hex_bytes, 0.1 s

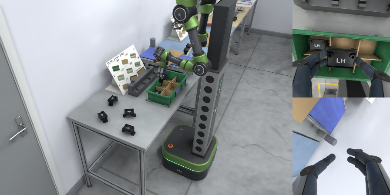R 262 838 2362, -87 47 15, -49 -76 -42, 28, tips 0 -23 146, 12 22 146, -12 22 146. L 124 1011 1730, 0 100 -1, 50 0 87, 65, tips 0 41 145, 12 -41 147, -12 -41 147. Base. Camera 2032, -1 58 81, 100 1 0

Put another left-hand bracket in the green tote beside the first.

800800800800800800C6A8008008008008008008008008008008008008008008009A38008008008008008008008008008077DD800
